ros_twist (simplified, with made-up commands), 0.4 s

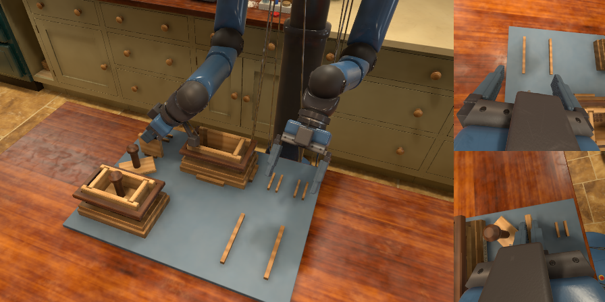R 557 -358 85, -7 -66 -74, -99 11 0, 11. L 676 49 149, 66 -16 -74, -23 -97 0, 94. Base. Camera 1209 50 719, -70 -19 -69, -27 96 0

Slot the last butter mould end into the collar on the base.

right_twist: {linear: {x: 0.000, y: 0.000, z: 0.027}, angular: {x: 0.00, y: 0.00, z: 0.01}}
right_gripper: {position: 0.000}
left_twist: {linear: {x: 0.000, y: 0.000, z: 0.000}, angular: {x: 0.00, y: 0.00, z: 0.00}}
left_gripper: {position: 0.094}
cmd_vel: {linear: {x: 0.000, y: 0.000}, angular: {z: 0.000}}
